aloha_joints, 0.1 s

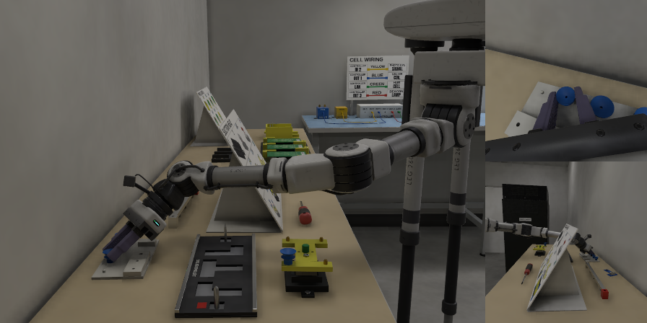R joints -3 82 93 64 144 56 -69, 974 -344 28, 78 -14 -61, -18 -98 0, 28. Torso joints 630. Base. Camera 1382 601 436, -62 -76 -21, -77 64 -2
[-0.051, 1.426, 1.616, 1.110, 2.518, 0.979, -1.197, 0.25, 0.630, 0.000, 0.000, 0.000]

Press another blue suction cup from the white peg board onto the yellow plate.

[-0.056, 1.438, 1.608, 1.120, 2.506, 0.991, -1.188, 0.00, 0.630, 0.000, 0.000, 0.000]
